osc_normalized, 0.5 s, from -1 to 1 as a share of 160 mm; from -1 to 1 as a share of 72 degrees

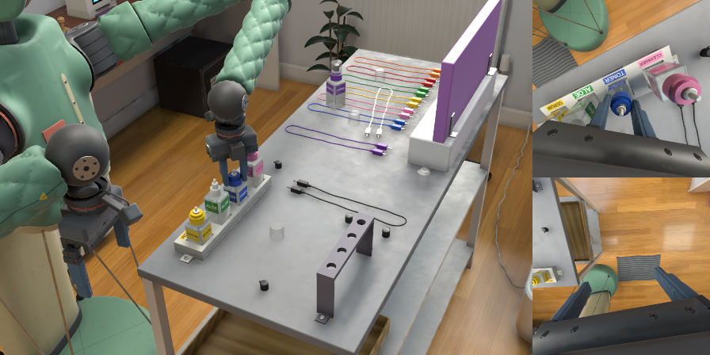R 524 -444 287, 0 0 -100, 0 -100 0, 110. L 526 87 91, 0 0 -100, 76 65 0, 34. Base. Camera 1051 -1091 998, -29 76 -58, 95 32 -4

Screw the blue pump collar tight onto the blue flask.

[0.000, 0.000, 0.000, 0.000, 0.000, 0.000, -1.00, 0.000, 0.000, 0.000, 0.000, 0.001, -0.007, 0.09, 0.000, 0.000, 0.000]
